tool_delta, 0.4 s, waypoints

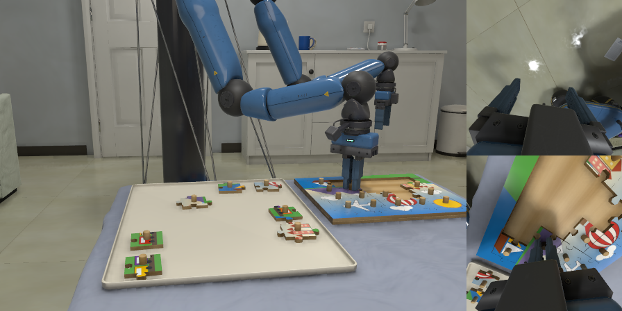R 278 294 931, 0 100 0, 80 0 -60, 11. L 551 249 1519, 0 100 0, -53 0 -85, 94. Base. Camera 322, 0 24 97, 100 0 0

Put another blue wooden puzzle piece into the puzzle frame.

R500500498500500504515 L500500500 B500500500
